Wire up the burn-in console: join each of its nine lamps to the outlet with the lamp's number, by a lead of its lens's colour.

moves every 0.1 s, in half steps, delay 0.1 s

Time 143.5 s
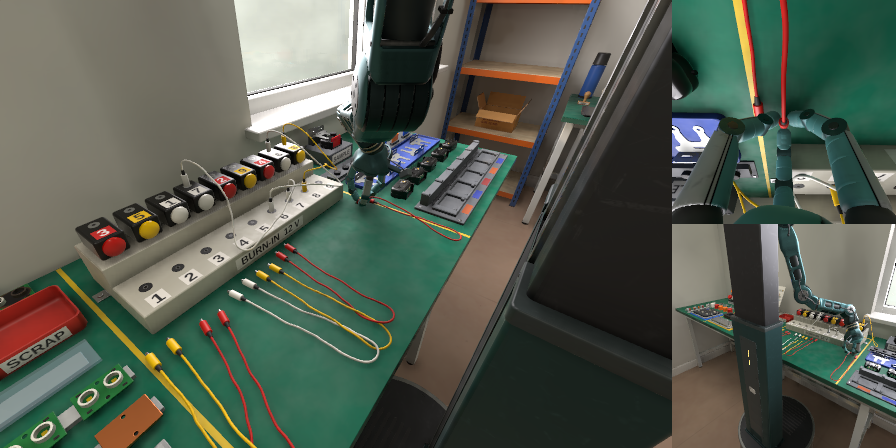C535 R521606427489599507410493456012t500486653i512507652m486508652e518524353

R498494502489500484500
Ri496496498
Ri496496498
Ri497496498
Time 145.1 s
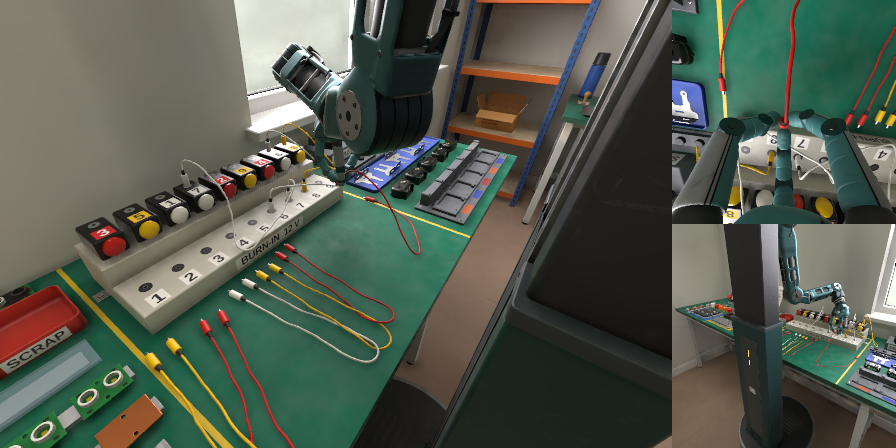C535 R502579403512599497418509444012t500486653i512507652m486508652e515527339

R408484449493490493500i496495497
R400492459495490493500i496495497
R395498465497486495500i496495497
R395500465496482497500i496495497
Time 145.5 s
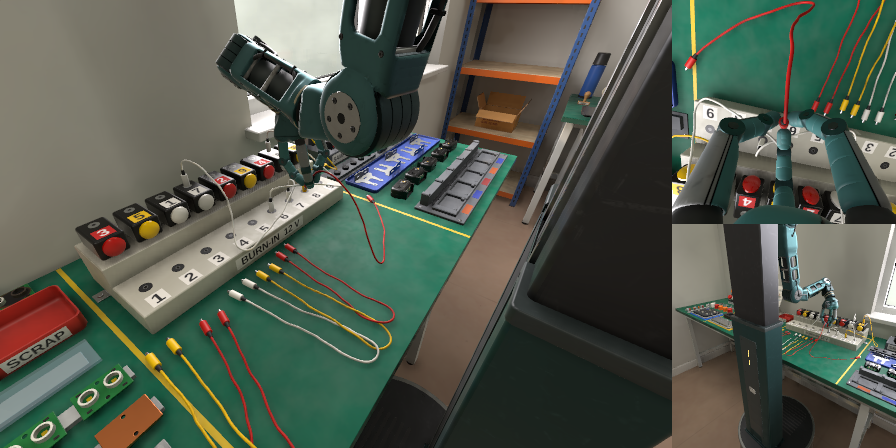C535 R484576393518598496423512438012t500486653i512507652m486508652e507525341

R399508465494480497500i496495498
R406522469493484495500i496495498
R425548478494494491500i496494497
R444568486494502489500i495494497
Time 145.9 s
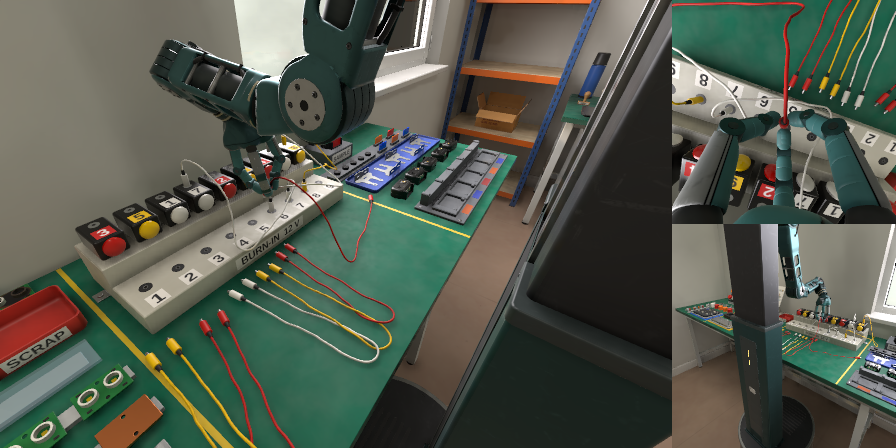C535 R466578387522597495430512429012t500486653i512507652m486508652e498523344

R448562470496502491500i495494497
R441540445m505497498
R453526447
R479522472
